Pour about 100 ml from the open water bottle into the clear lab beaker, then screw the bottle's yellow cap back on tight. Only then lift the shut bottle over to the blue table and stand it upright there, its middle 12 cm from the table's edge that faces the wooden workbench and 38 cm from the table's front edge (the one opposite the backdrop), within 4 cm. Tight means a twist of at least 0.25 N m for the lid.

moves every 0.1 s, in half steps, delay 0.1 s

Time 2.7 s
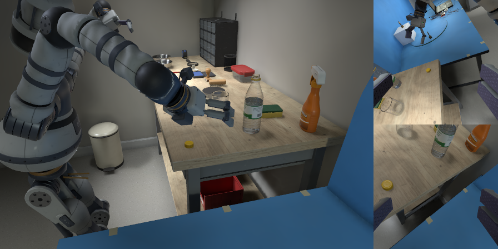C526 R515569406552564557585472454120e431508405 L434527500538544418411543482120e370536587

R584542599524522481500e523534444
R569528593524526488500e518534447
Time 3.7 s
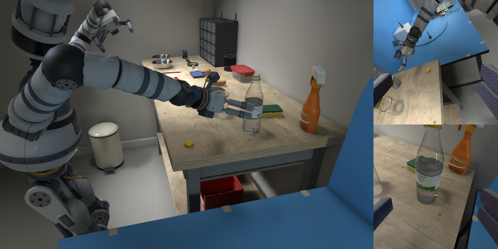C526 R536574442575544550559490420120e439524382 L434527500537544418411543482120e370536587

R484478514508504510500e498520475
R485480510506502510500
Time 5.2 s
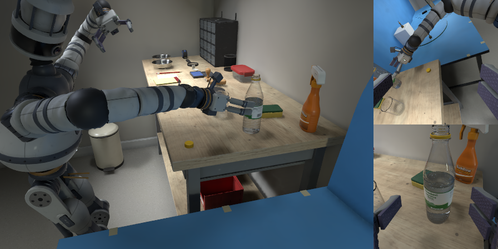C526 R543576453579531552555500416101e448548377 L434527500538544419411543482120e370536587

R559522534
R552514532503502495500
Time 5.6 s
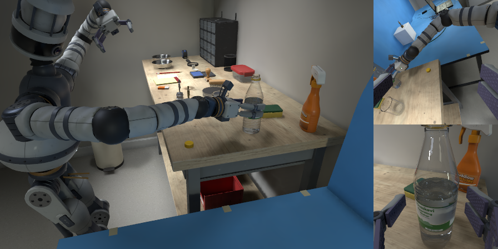C526 R554581459582522552554500416090e455559386 L434527500538544418411543482120e370536587

R518504511501500498460
R505500503501500498460
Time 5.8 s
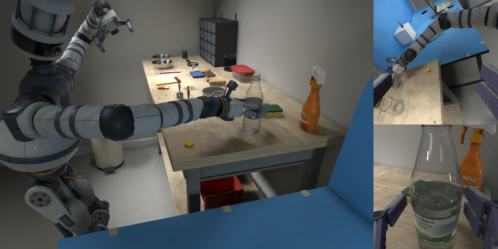C526 R558581461583521552553501415079e457560391 L434527500538544418411543482120e370536587

R499500502500500500460
R500500500500500500490
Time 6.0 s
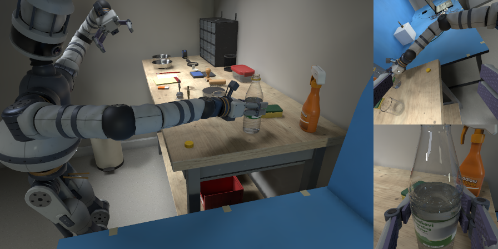C526 R559581462583521552553500415060e457560392 L434527500538544418411543482120e370536587

R499500502500500500490
R500500500500500500490
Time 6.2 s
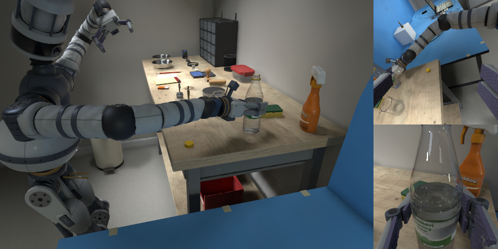C526 R559581462583521552553500415060e457560392 L434527500537544418411543482120e370536587

hold
hold
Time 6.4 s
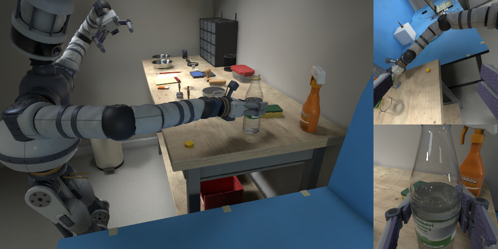C526 R559581462583521552553500415060e457560392 L434527500537544418411543482120e370536587

hold
hold
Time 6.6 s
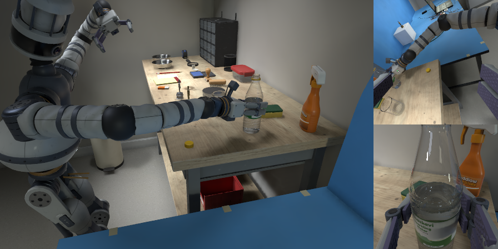C526 R559581462583521552553500415060e457560392 L434527500537544418411543482120e370536587

hold
R494476498
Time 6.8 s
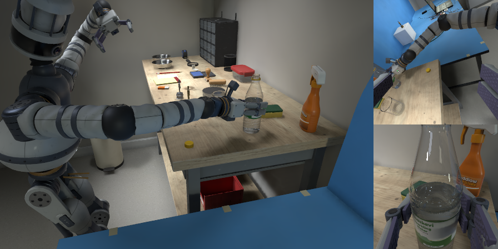C526 R559581462583521552553500415060e457560392 L434527500537544418411543482120e370536587

R491454496498500499500
R488446499489500493500
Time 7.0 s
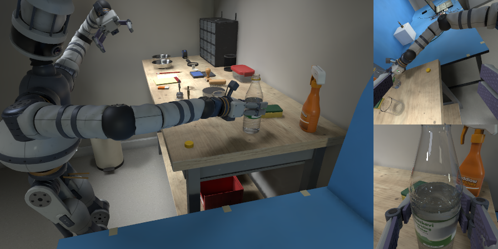C526 R558581462583521552553500415060e457559392 L434527500537544418411543482120e370536587

R486464505477500486500
R489486512470500482500
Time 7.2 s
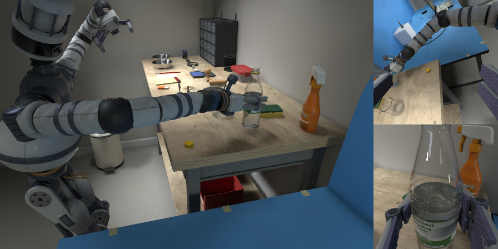C526 R557575461583521552553497415060e456554391 L434527500537544418411543482120e370536587

R493498513468502481500
R493504513468500479500
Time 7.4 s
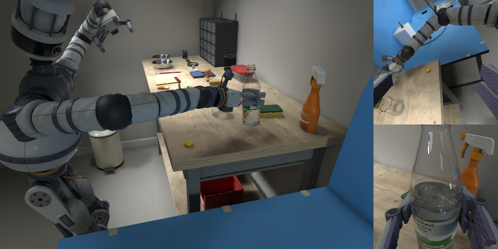C526 R556573462585521549552485416060e456553391 L434527500537544418411543482120e370536587

R492504514466500479500
R493506513466500481500
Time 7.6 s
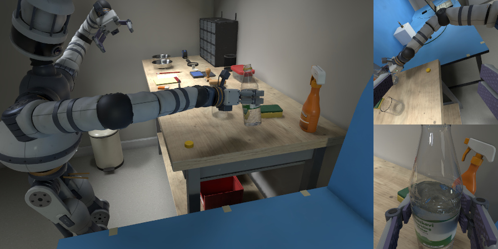C526 R555574463586520546550472418060e456553392 L434527500537544418411543482120e370536587

R492506514466500481500
R493506513468500481500
